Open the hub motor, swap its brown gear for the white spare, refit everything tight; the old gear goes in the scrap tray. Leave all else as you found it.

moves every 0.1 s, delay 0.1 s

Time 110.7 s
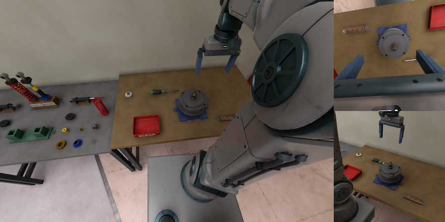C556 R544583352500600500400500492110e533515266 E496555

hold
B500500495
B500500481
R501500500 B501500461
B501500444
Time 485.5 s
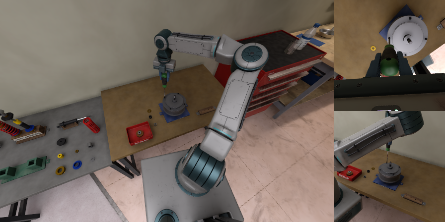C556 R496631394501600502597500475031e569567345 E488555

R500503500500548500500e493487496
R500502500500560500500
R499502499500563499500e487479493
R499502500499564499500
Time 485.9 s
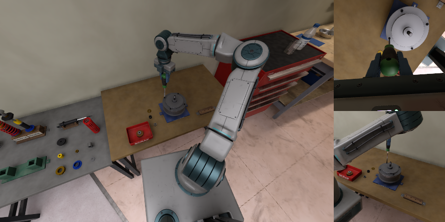C556 R496632394501600501571500430031e567563344 E488555

R499502500499564500500e486481493
R500502500500563500500
R499502500500563499500e485482492
R499502500499564499500
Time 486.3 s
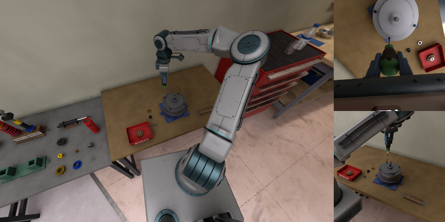C556 R496632394502600500490500401031e561555340 E488555

R499502500499564500500
R499502500500563500500e484483490
R499502500500563499500
R499502500500563500500e484485491
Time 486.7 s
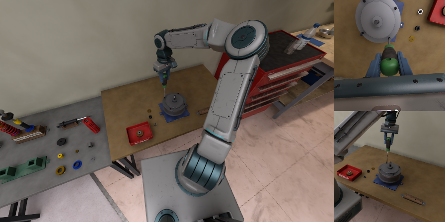C556 R496632394501600498416500446031e555547337 E488555

R500502500500564500500
R500502500500564500500
R499502501499563500500e482487491
R499502500499563499500
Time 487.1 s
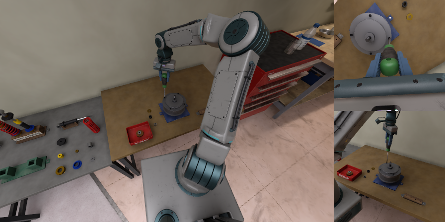C556 R495632394499600498405500532031e547541332 E488555

R500502500500563500500e483489491
R500502500500564500500
R500502500500564500500
R499502500499563500500e481492492
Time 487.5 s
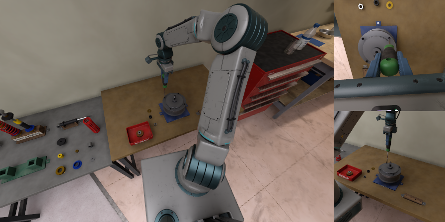C556 R495632394498600499465500594031e540536328 E488555

R499502500499559500500
R500502500500539500500
R500502500500516500500
hold
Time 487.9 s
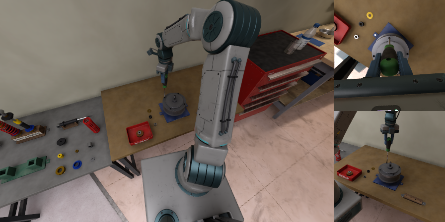C556 R495632394498600501540500592031e533533325 E488555

hold
R500496500500475500500e510502503
R499492500500451500500e517504505
R500493500500439501500e519506507
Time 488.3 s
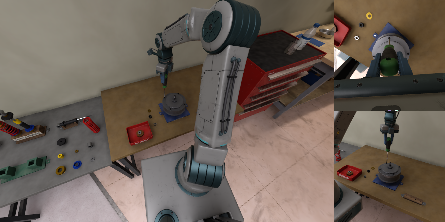C556 R495631393498600501531500595031e535533325 E488555

R501498500500438501500e518509508
R500500500500437500500
R500500500500437500500e518512510
R500500500500438501500
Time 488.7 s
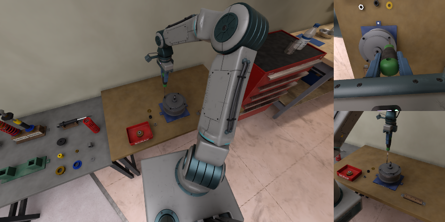C556 R495630393498600499446500584031e542536328 E488555

R501500500500438501500
R500500500501438500500e518514510
R499500500501438500500
R501500500500438501500
